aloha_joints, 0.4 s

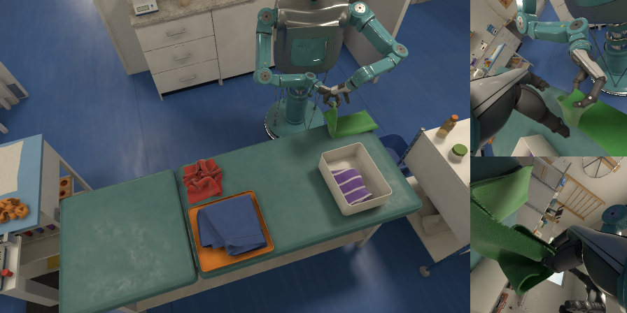R joints 56 10 -107 100 -48 -59 24, 434 126 871, 98 10 -18, -8 99 13, 0, tips 14 43 123, 21 57 126, 2 58 126. L joints 77 38 -67 96 97 -80 -48, 467 120 953, 3 10 -99, 20 97 11, 96, tips 15 9 124, 21 -101 126, 4 -103 125. Torso joints 292. Base. Camera 1637 -316 2253, -54 -6 -84, -1 100 -7
[1.345, 0.655, -1.165, 1.681, 1.690, -1.399, -0.837, 1.00, 0.015, 0.009, 0.124, 0.021, -0.101, 0.126, 0.004, -0.103, 0.125, 0.983, 0.174, -1.862, 1.753, -0.842, -1.028, 0.413, 0.00, 0.014, 0.043, 0.123, 0.021, 0.057, 0.126, 0.002, 0.058, 0.126, 0.292, 0.000, 0.000, 0.000]

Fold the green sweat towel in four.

[1.353, 0.584, -1.200, 1.620, 1.694, -1.484, -1.008, 1.00, 0.015, 0.009, 0.124, 0.021, -0.102, 0.126, 0.004, -0.103, 0.125, 0.984, 0.174, -1.862, 1.754, -0.840, -1.027, 0.412, 0.00, 0.019, 0.069, 0.110, 0.020, 0.034, 0.115, 0.004, 0.045, 0.119, 0.292, 0.000, 0.000, 0.000]
